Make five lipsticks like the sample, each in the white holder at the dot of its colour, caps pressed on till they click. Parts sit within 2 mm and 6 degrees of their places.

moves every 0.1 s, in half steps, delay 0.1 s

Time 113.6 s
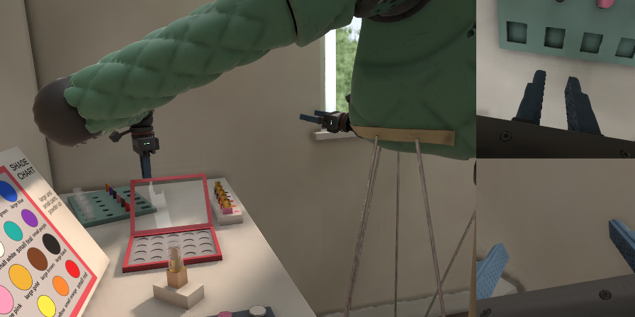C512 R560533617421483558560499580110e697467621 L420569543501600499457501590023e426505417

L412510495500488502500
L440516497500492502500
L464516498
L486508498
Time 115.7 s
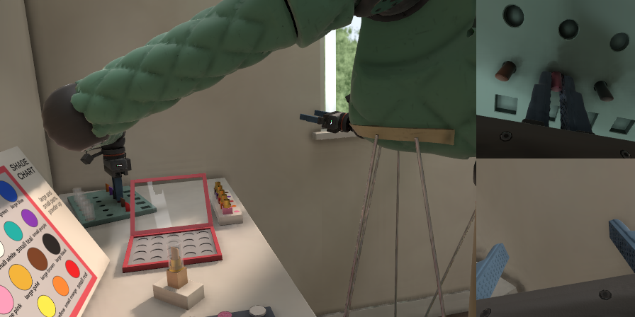C512 R560533617421483558560499580110e698467621 L399584543500600499450501586011e428508421

hold
L500484498
L500470498
L500450496
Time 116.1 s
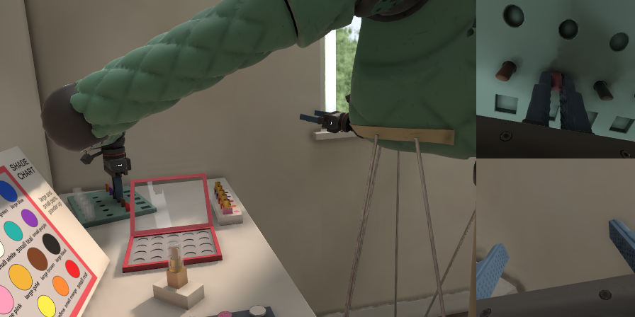C512 R560533617421483558560499580110e698467621 L399583543500600500450500586011e428508420

L502438496
L502444498
L500456500
L500476498
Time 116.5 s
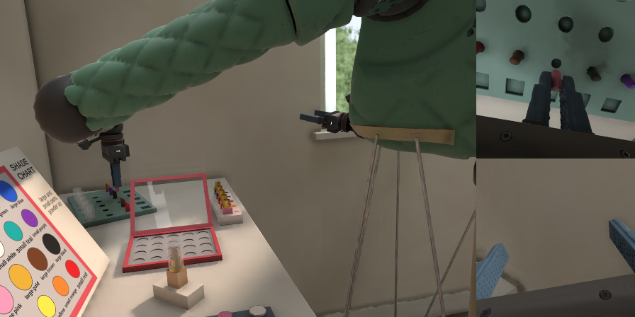C512 R560533616421483558559499580110e697467621 L399572543500600500450500586011e426504419

hold
hold
hold
L522486487500504500500e496492500
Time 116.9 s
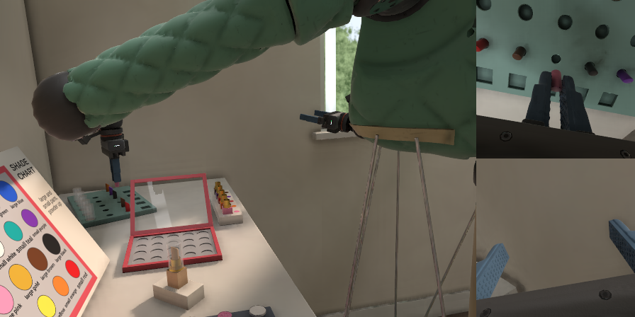C512 R560533617421483558560499580110e698467621 L399569543500600500450500586011e426503419

L545474475500510500500
L567462462500512500500
L584456456500512498500
L588454452500512498500e497490459
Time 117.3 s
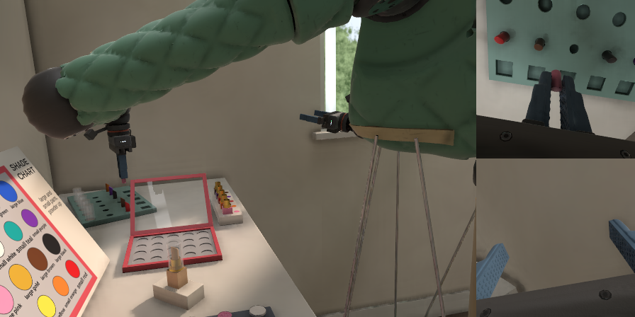C512 R560533617421483558559499580110e697466621 L408564538500600500455500589011e425501412

L593454451498512500500e496488463
L593454451498512500500e498490466
L592456453500510498500e500492468
L593456451500510498500e501496472
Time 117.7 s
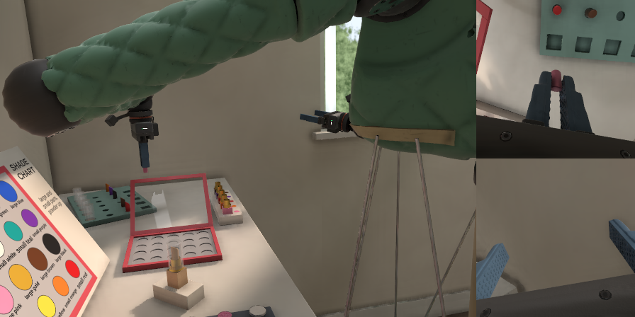C512 R560533616421483558559499580110e697467621 L428555528499600500463500593011e424499402

L595460449498512498500e501496476
L597466447498512498500e501496478
L599474447500512498500e502500480
L597488447500512498500e506508485
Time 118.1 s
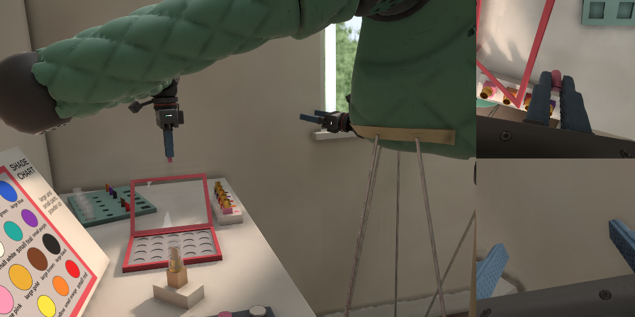C512 R560533616421483558559499580110e698467621 L449546517500600500471500596011e424497394

L597500449498510498500e506512487
L595520451498510500500
L588540452500510500500
L577558459500506498500
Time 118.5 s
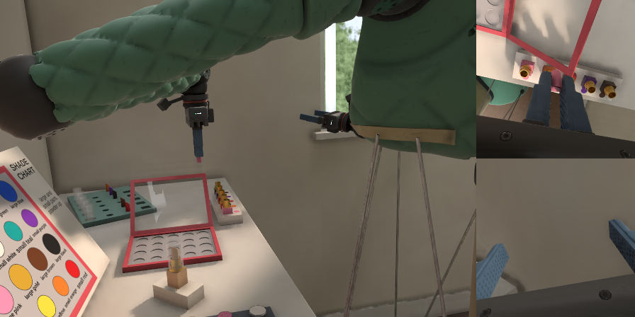C512 R560533616421483558559499580110e698467621 L470547507499600500479500598011e426499389

L567568464
L541560477
L518544488e508518499
L507524495
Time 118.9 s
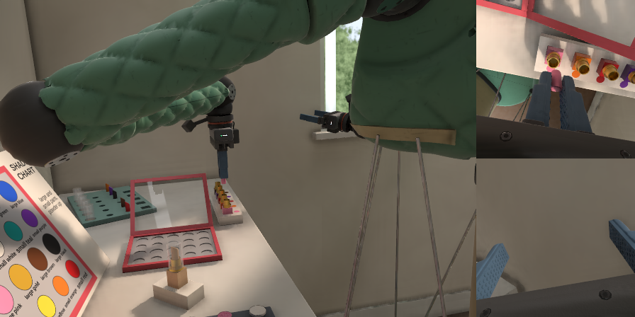C512 R560533616421483558559499580110e698467621 L484561500500600500482500598011e430508386

hold
hold
hold
L500508498
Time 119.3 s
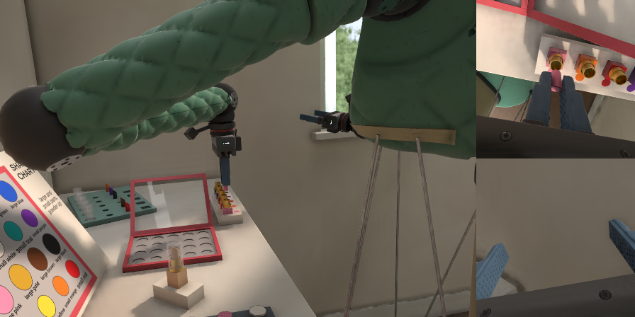C512 R560533617421483558559499580110e698467621 L485564499500600499482501598011e430509386

L500520498
L500524496
L502522498
L502520498
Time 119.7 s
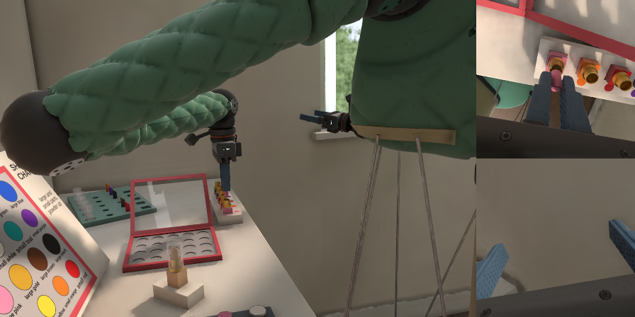C512 R560533617421483558559499580110e698467621 L485568499500600499482501598011e431511386

L500516498
L500516496
L500516496
L500510498
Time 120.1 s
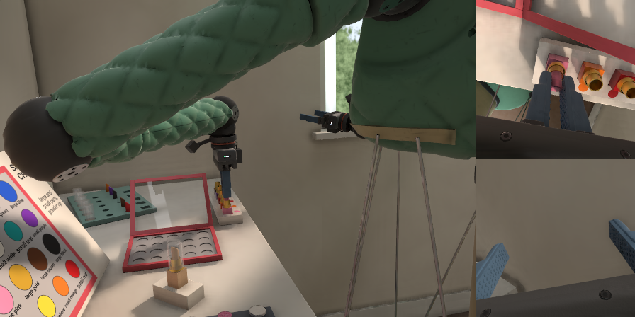C512 R560533617421483558559499580110e698467621 L485573499500600499482501598011e432513385

L500502498
hold
hold
L502498498500502500512
hold
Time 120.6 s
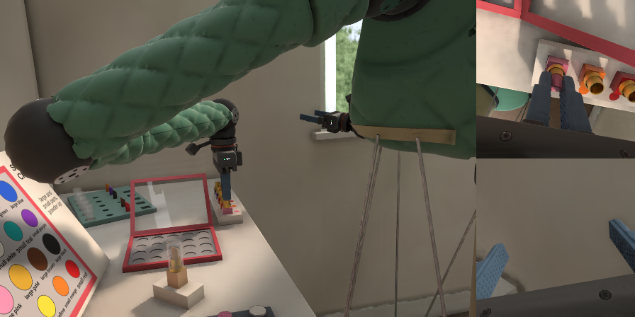C512 R560533617421483558559499580110e698467621 L485574499500600499482501598011e432513385

hold
hold
L500494496
L500478496
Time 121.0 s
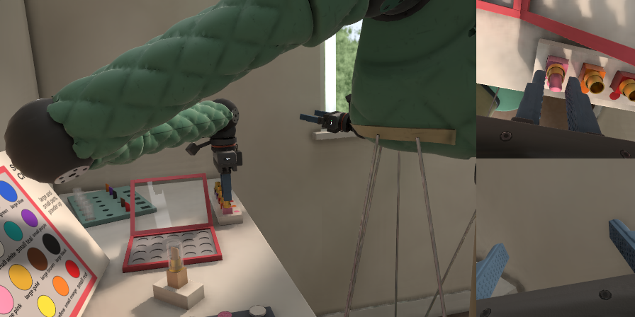C512 R560533617421483558559499580110e698467621 L485574499500600499483501599023e432513385

L498458498502498500500
L494434503500496500500e484472514
L483416510500494500500e479462522
L462420528500492500500e479464526
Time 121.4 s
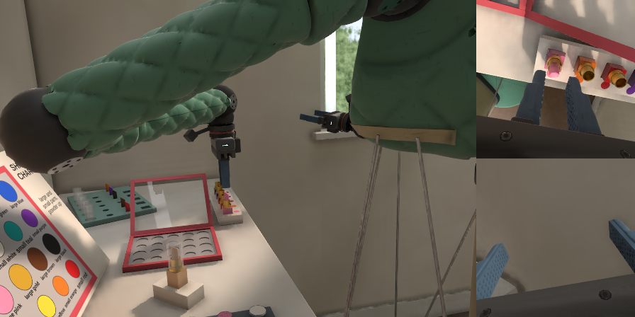C512 R560533616421483558560499580110e698467621 L484563500500600500481500598023e431510386

L441434541500490500500e482468532
L425452553500492500500e484472536
L416466558500492500500
L416482558500492500500
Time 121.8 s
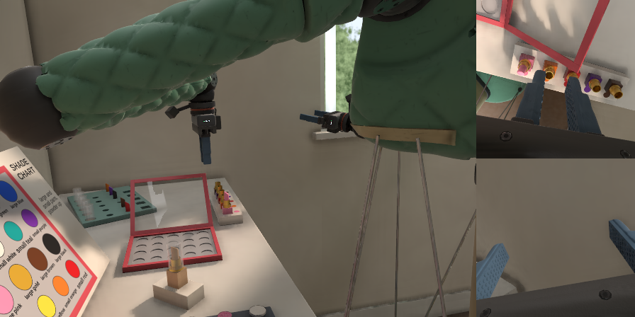C512 R560533617421483558560499580110e698467621 L470550510500600500474501597023e426502391

L414492560500492500500
L414500560500492500500e494494548
L414506562502492502500e494494550
L414510562502492502500e496498552
